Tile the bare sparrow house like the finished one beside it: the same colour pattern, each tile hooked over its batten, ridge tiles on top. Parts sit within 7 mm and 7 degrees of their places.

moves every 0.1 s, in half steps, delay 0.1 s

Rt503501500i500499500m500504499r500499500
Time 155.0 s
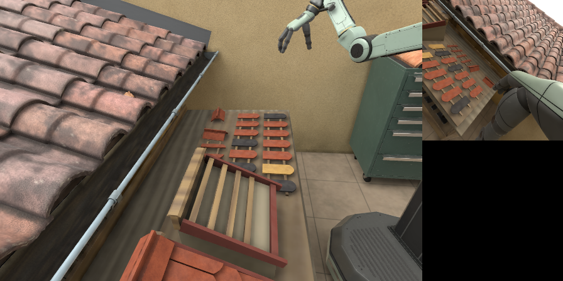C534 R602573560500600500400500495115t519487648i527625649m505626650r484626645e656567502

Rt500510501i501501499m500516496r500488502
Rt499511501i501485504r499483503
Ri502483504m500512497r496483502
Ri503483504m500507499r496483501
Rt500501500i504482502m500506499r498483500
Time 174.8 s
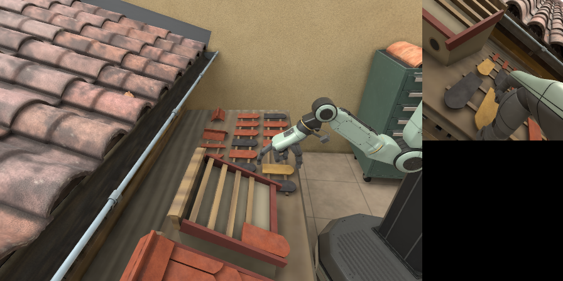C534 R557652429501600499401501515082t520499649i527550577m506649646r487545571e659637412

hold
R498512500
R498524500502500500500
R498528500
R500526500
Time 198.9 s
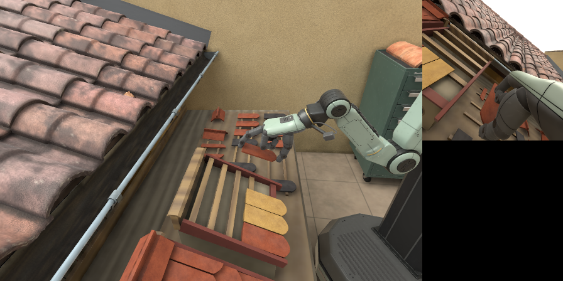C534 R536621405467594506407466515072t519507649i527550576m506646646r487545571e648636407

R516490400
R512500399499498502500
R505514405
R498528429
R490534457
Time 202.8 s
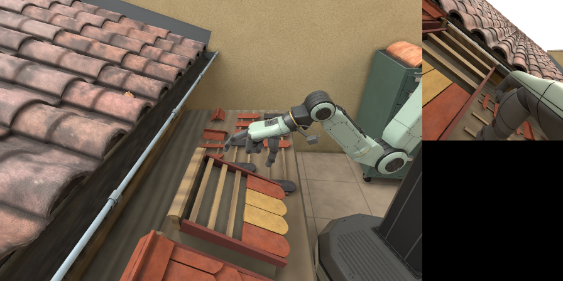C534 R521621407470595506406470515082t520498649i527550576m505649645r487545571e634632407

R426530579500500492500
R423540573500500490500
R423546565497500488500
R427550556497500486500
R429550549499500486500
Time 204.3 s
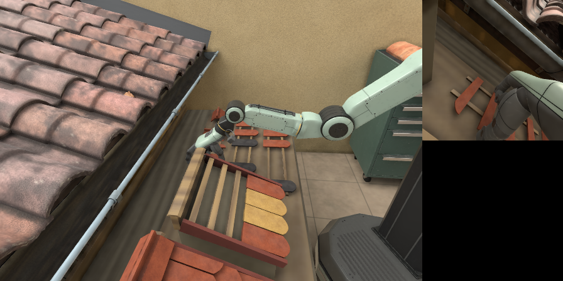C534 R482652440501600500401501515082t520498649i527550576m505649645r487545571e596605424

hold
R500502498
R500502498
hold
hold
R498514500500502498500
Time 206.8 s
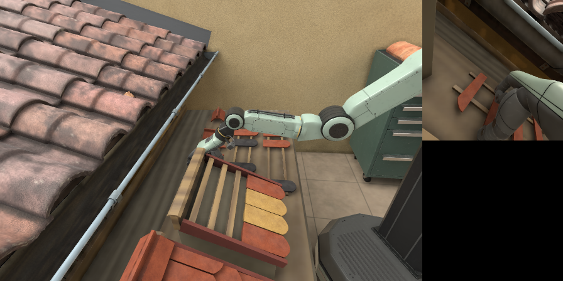C534 R482658440502600500401502516076t519503649i527550576m505645647r487545571e596605424

Rt500505500m500495502
Rt500506500
Rt500507500m500495502
Rt500508500
Rt499507500
Rt498505501m501495502
hold
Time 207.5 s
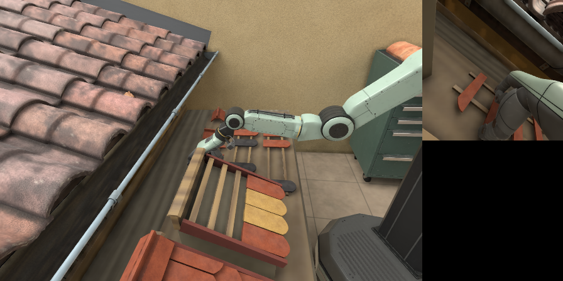C534 R482658440502600500401502516072t520506648i527550576m505645647r487545571e596605424

hold
hold
R500494500
R500486500
R500476500
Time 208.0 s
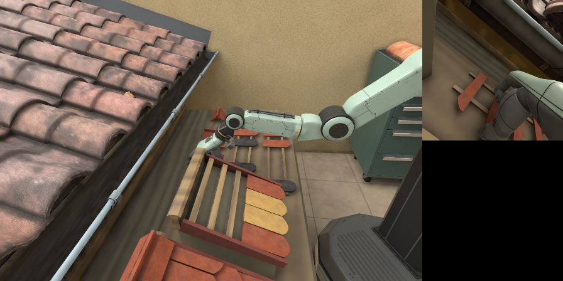C534 R482658440502600500401502516073t518505649i527550576m505645647r487545571e596605424

R500466500
R500456500
R500454500
R500470500
hold
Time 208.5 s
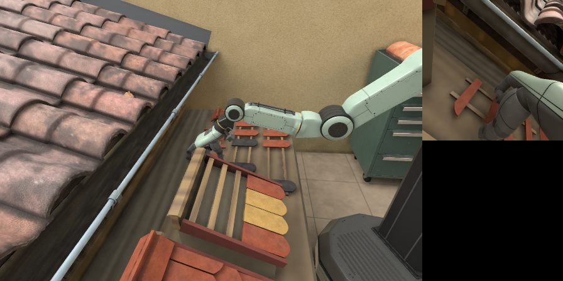C534 R482648440501600500401501516073t518505649i527550576m505645647r487545571e595605424

hold
hold
R503468495501502506500
R506436490502502510500
R515416478503500514500
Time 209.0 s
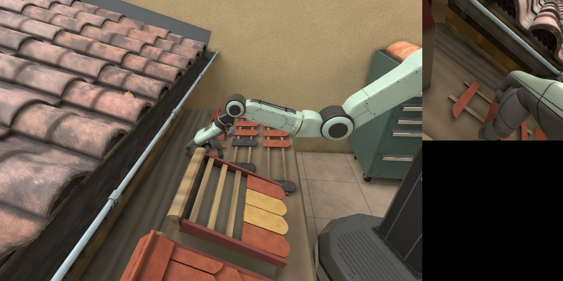C534 R482643439499600500401499517073t518505649i527550576m505645647r487545571e596605423

R522412464504498518500
R529414448505500519500
R533420437504500518500
R537426430503500514500
R538432424503500512500
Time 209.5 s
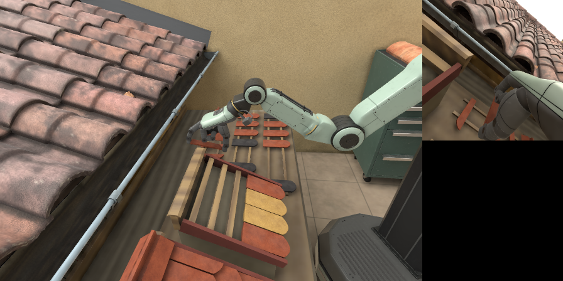C534 R489620427482598504403481516073t518505649i527550576m505645647r487545571e602612417

R538440417500498510500
R539444413500498510500
R539452409502500508500
R538458407501500506500
R537464403501500504500
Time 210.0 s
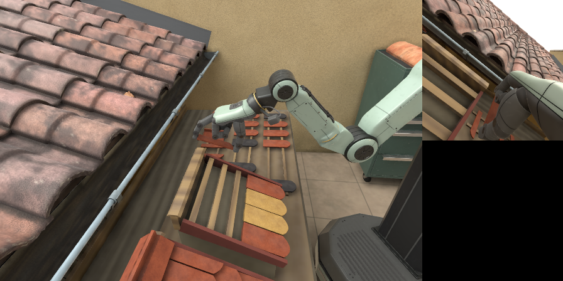C534 R499604404472596506405471516073t518505649i527550576m505645647r487545571e607616406

R537470401501500504500
R536478399501498504500
R536486397501498504500
R533494396
R531502396500500502500
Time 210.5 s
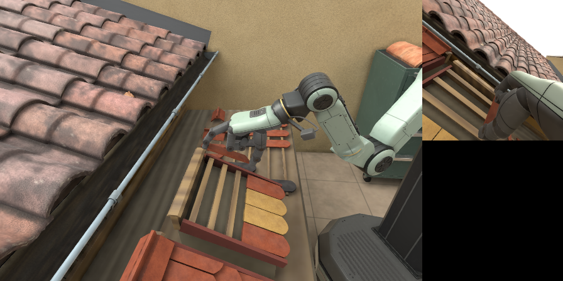C534 R508597376467594507407467515073t518505649i527550576m505645647r487545571e610617392

R528512397500500502500
R526522398500500502500
R522534400
R519544403
R512556409500498502500
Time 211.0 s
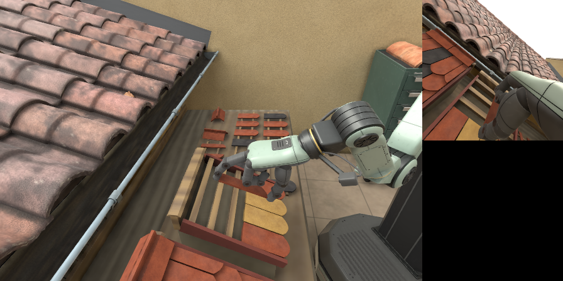C534 R514603348466594508407465515073t518505649i527550576m505645647r487545571e616617378

R506564421
R501566440
R494558464
R494534485
hold
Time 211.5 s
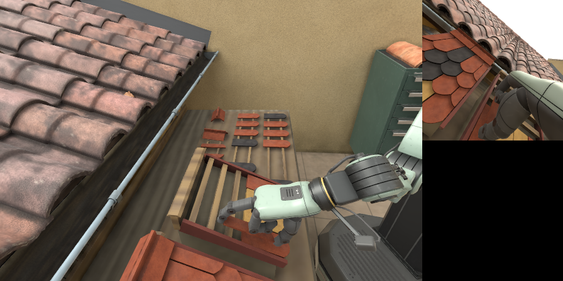C534 R514620332466594508408465514073t518505649i527550576m505645647r487545571e622619373

R500500500
hold
hold
R500504502498498499500
R502512501495498495500
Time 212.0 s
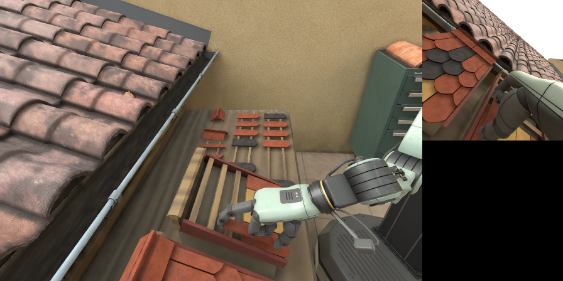C534 R514621331466594507407465514073t518505649i527550576m505645647r487545571e623619373

R500516502497498495500
R500516500497496495500
R498516500
R498516499
R500510500
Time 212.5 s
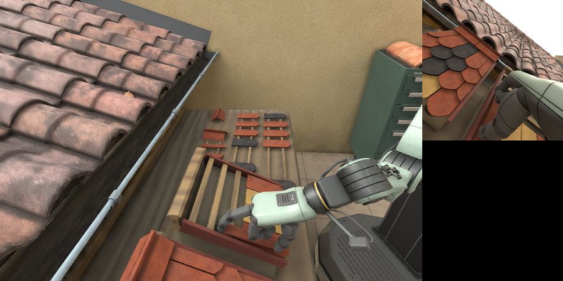C534 R514625331469595504406469513073t518505649i527550576m505645647r487545571e623620375

hold
R500500500
hold
Rt502495500m500503499
Rt504495500
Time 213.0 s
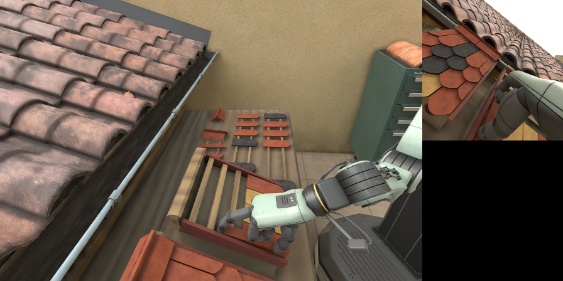C534 R514626331469595504406469513073t518506649i527550576m505645647r487545571e623620375

Rm500504498
Rt501496500m500502499
Rt498497499
hold
hold
Rt499500500
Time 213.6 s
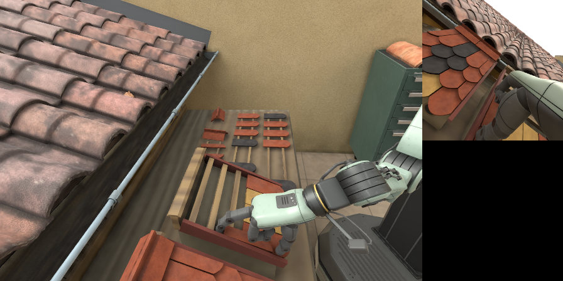C534 R514626331469595504406469513082t520499649i527550576m505649645r487545571e623620375

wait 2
R511482514
R524464531
R533466562
R537480590
R536492603
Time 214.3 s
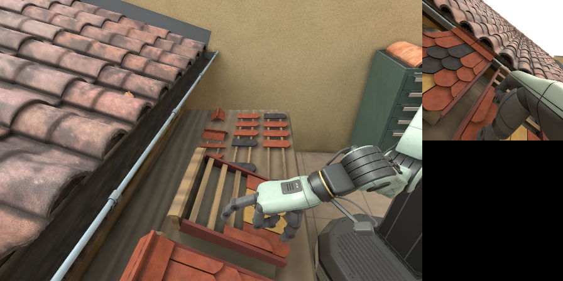C534 R520620341469595503406468513082t520499649i527550576m505649645r487545571e627624381

R535498605500502498500
R535504605501502496500
R535506605
R535508605
R535510605
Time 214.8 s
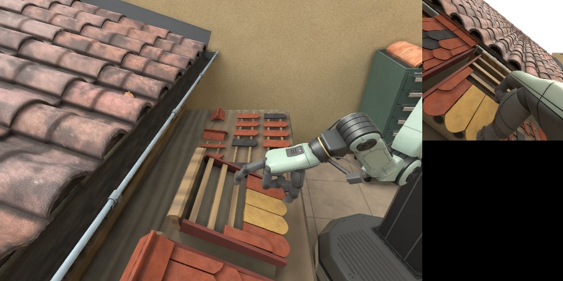C534 R529619366470595503406470513082t520499649i527550576m505649645r487545571e634630393

R533510605501500498500
R533510605501500496500
R533512605
R530514604499502496500
R530514604
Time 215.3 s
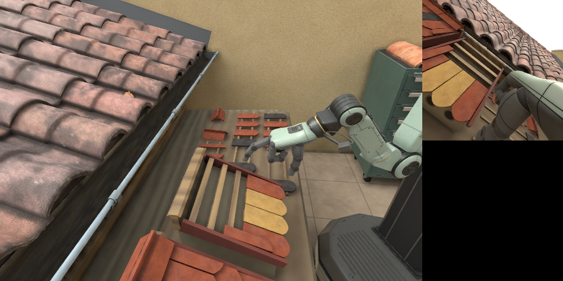C534 R539622395471596503405471513082t519499649i527550576m505649645r487545571e646635405

R532516603501502496500
R532516603
R530516604501500496500
R530518604501502494500
R530520604501502494500
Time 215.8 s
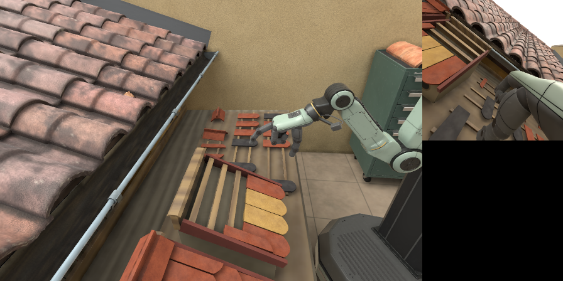C534 R548626424474597503404474513082t519499649i527550576m505649645r487545571e655637412

R530520604500502492500
R530520602500502492500
R528520602500502492500
R528524602500502490500
R528524602502502489500
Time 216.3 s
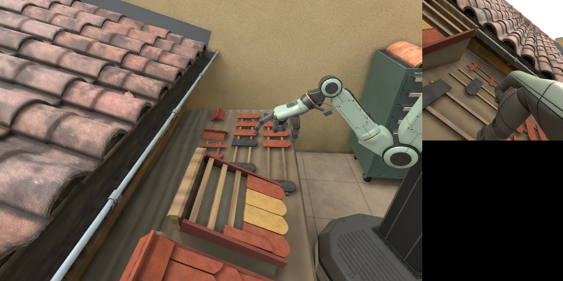C534 R557632452481598502403481515082t519499649i527550576m505649645r487545571e655637418

R528526602501502487500
R528528602499502486500
R527530600499502486500
R527536598501502485500
R525542591501502485500
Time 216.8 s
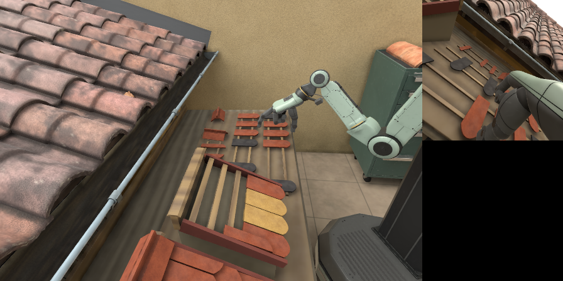C534 R567641483494600500402494516082t519499649i527550576m505649645r487545571e649633432

R518548568501500487500
R511548540502500491500
R504528518501502496500
R501508504
R500500500502500500500
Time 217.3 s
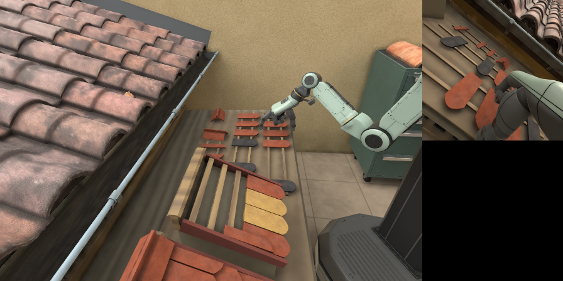C534 R571651496502600499401502517082t519499649i527550576m505649645r487545571e649632436

hold
R500502498
R500514498
R500526500500498498500
R500530500
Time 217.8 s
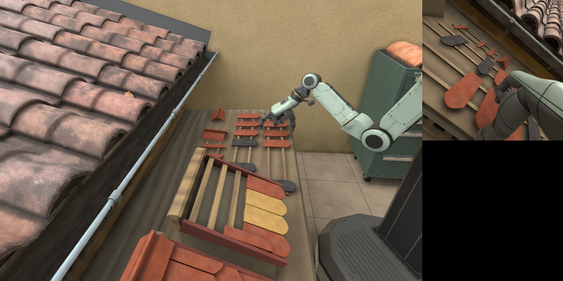C534 R571652496502600500401502517082t519499649i527550576m505649645r487545571e649632435

R500526500
R500516500
hold
hold
Rt500506500m500495502
hold
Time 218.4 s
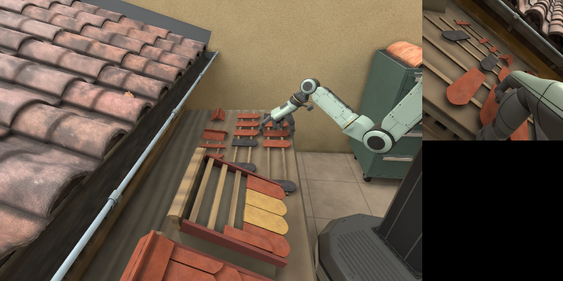C534 R571658496503600500401503516082t519499649i527550576m505649645r487545571e650633434

Rt500506500
Rt500506500m500495502
Rt500508500
Rt499509500
Rt499510500
Rt498510500
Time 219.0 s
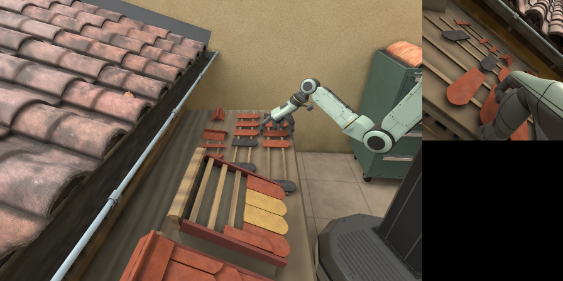C534 R571658496503600500401503516073t520506649i527550576m505645647r487545571e650633434

Rt498509500m500495502
Rt498508500
hold
hold
R500494500
R500486500
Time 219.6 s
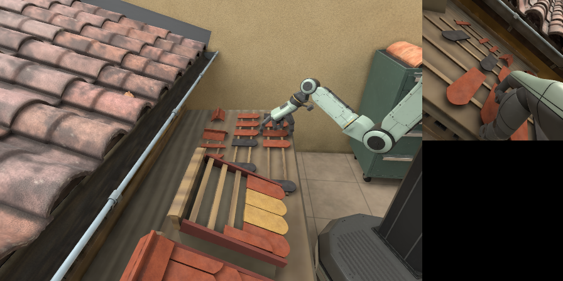C534 R571658496503600500401503516072t518507648i527550576m505647647r487545571e650633434

R500476500
R500466500
R500456500
R500454500
R500472500
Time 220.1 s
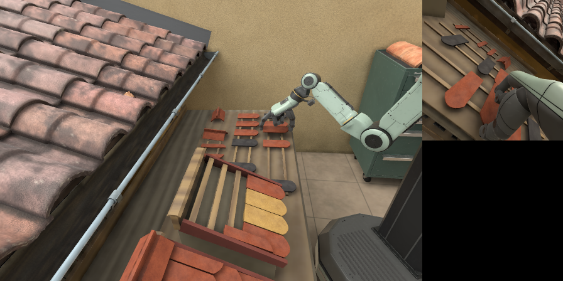C534 R571649496503600500401503516072t518507648i527550576m505647647r487545571e647632437

R500490500
hold
hold
R496476484500500502500
R491452463501500504500
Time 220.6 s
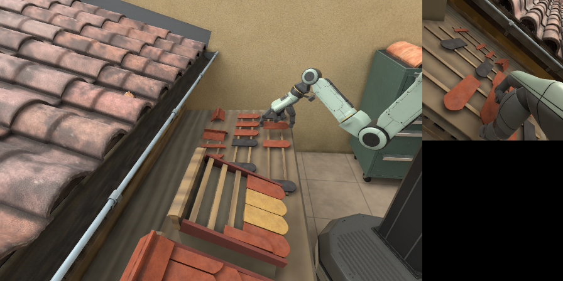C534 R571646496503600500401503516072t518507648i527550577m505647647r487545571e647631438

R483448434501500506500
R478456413499500506500
R473462402499500506500
R473468400500500508500
R472470398500500510500
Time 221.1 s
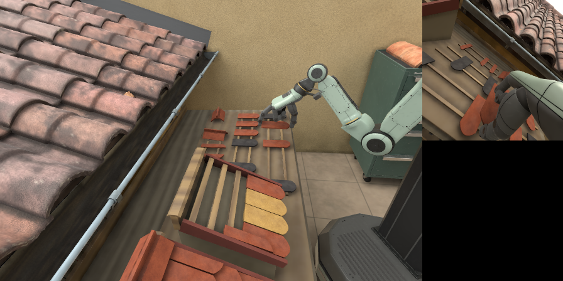C534 R565634475497600501401497516072t518507648i527550576m505647647r487545571e646633432

R474472395500498510500
R474474395500498510500
R472476398498500511500
R472478398498500511500
R472480396498500511500
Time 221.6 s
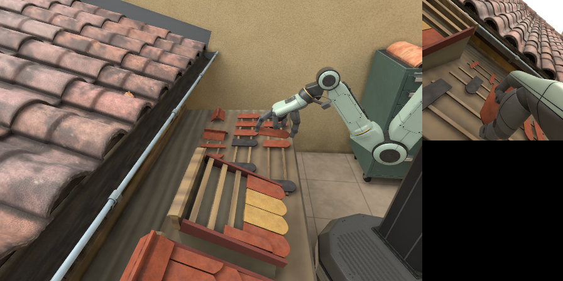C534 R556627446488599502402488516072t518507648i527550576m505647647r487545571e648635421

R470480396500500510500
R470480396500498510500
R472480396500498510500
R472482396500500508500
R470482396498500509500
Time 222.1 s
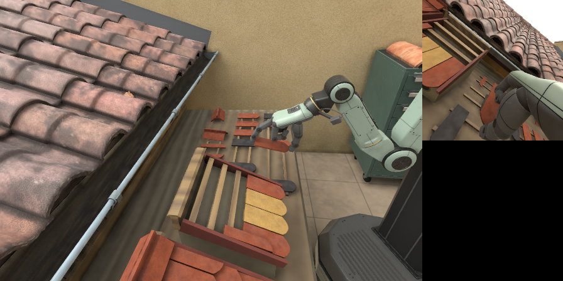C534 R547621418479598503404479516072t518507648i527550576m505647647r487545571e647636412

R470484396498498509500
R470484396500498508500
R470486396500500508500
R470486396499500506500
R470488396499498506500
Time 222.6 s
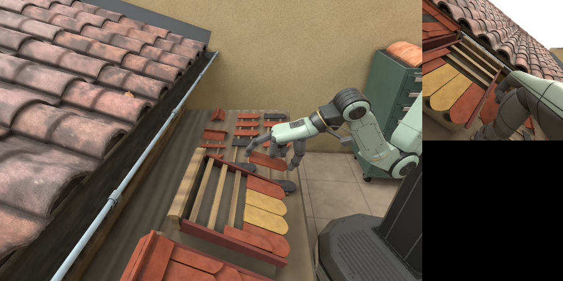C534 R537617386472596504405472516072t518507648i527550576m505647647r487545571e639633401

R468488397499498506500
R466490397499500506500
R466492397
R465496395499500504500
R464502397
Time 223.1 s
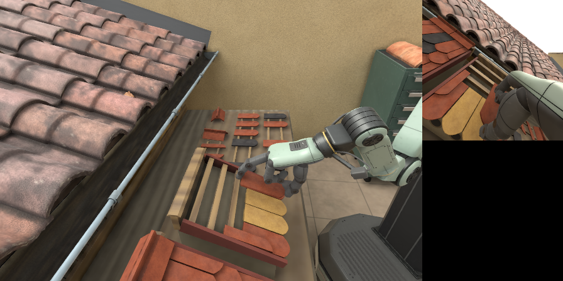C534 R527615358468595504407468516072t518507648i527550576m505647647r487545571e630627387

R464510406499498504500
R466524434
R473534465
R485522489
hold
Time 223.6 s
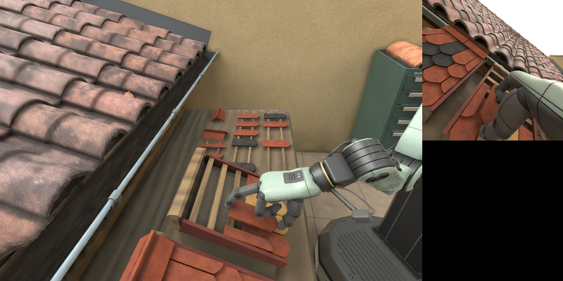C534 R519620342466594504407466516072t518507648i527550576m505647647r487545571e627624380

R501500504
hold
R499502502
R495508503500500498500
R493516506499500496500
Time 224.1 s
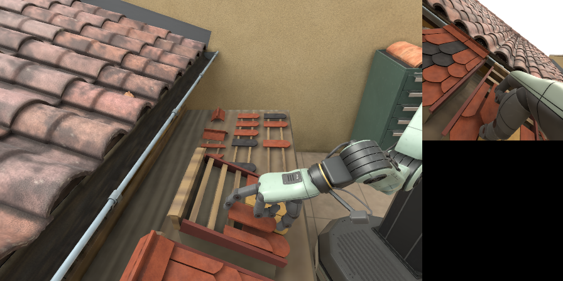C534 R519621343466594503407466515072t518507648i527550576m505647647r487545571e627624381

R491516504497500497500
R492516502
R496514501
R498512500
R500506500
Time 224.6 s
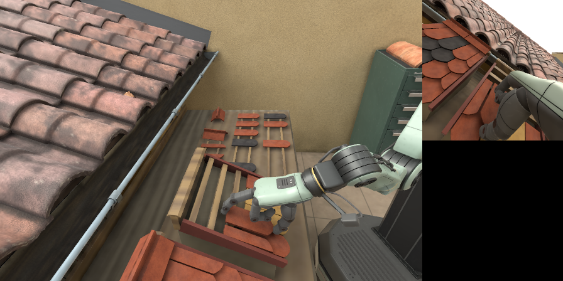C534 R517626343468595502407468516072t518507648i527550576m505647647r487545571e627624382

R500502500
hold
hold
Rt503494500m500503499
Rt503493500m500504498
Rt503493500m500504498
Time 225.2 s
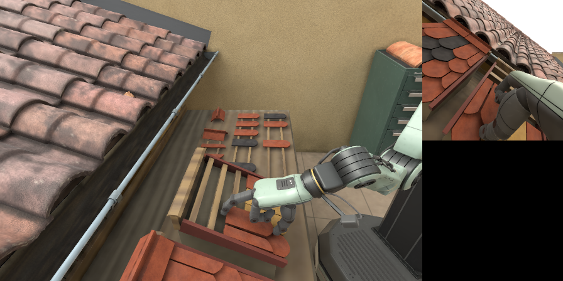C534 R517626343468595502407468516074t519505649i527550576m505648646r487545571e627624382

Rt501495500m500502499
Rm500499500
Rt499498500
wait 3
R517498502
R536496504502502501500
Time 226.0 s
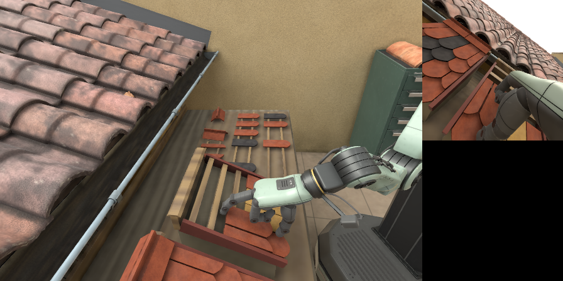C534 R517626343468595502407468516082t520498649i527550576m505649645r487545571e627625382

R548502505
R555514506502502501500
R555518508503504503500
R555520508503504503500
R554518510503504503500
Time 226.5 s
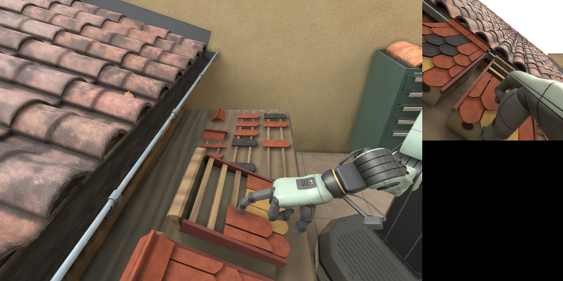C534 R530628345466594505408466517082t520498649i527550576m505649645r487545571e637629385

R551518509
R540516505501502498500
R524514505501502494500
R507512503500502490500
R498508500500500490500
